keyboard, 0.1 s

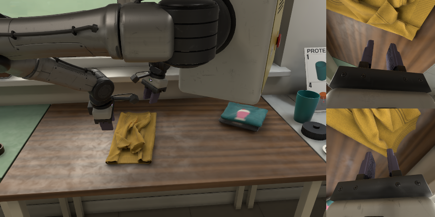R -56 470 1003, -26 97 2, -70 -20 69, 28. L -192 459 783, 1 94 34, 1 34 -94, 30. Base. Camera 584, 0 46 89, 100 1 0

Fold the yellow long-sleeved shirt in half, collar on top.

R> d2 r1 w2 k1 e4 l1 L> a2 r2 w6 k1
